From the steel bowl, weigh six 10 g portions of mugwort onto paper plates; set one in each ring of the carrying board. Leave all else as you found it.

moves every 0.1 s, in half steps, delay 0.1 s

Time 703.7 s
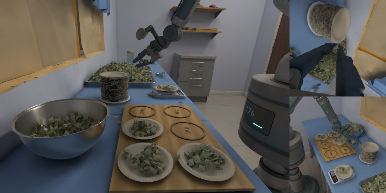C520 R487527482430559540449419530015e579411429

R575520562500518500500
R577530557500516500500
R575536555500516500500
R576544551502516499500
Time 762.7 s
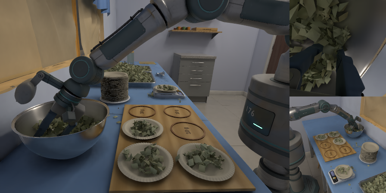C520 R421571356442579479426439473030e539470381

R521518507
R518514509
R513510507
hold
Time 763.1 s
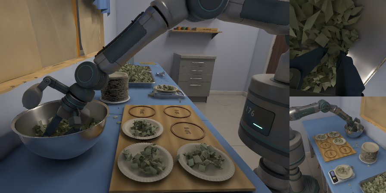C520 R424575357442579479426438474013e539469381

hold
R504494499
R504470499
R504442499
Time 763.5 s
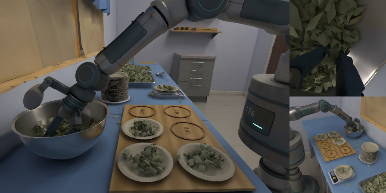C520 R425575357442579479426439473013e539469381

R504422501
R505422504499502502500
R511426510503510510500
R518430515506518515500
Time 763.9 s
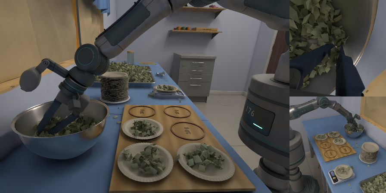C520 R425561357441578480426438474013e541459382

R522442511503518516500
R518458509500514515500
R514470510499510512500
R512468509499508512500
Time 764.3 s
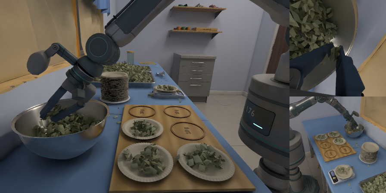C520 R428551359431572488431430481013e546446380

R516460511497506516500
R524448515490508522500
R522444514486506522500
R515462509489504514500
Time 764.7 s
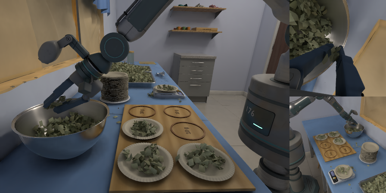C520 R431542361422562489439422488013e550438380

hold
hold
R500498500
hold
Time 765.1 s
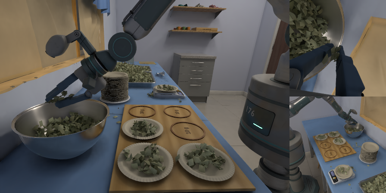C520 R432539362420559488442419491013e551435381

hold
hold
R519518466
R532536448
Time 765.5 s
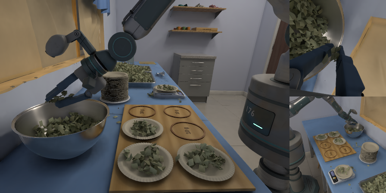C520 R432539361420559488442419491013e551435381

R520534515
R496512594
R496498544
R511496437
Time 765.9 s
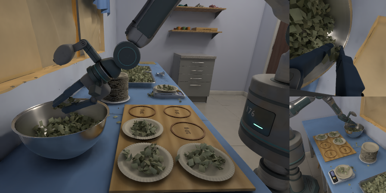C520 R434545367420559488442419491013e550437382

R508496459
R490492567
R480476576
R483458490
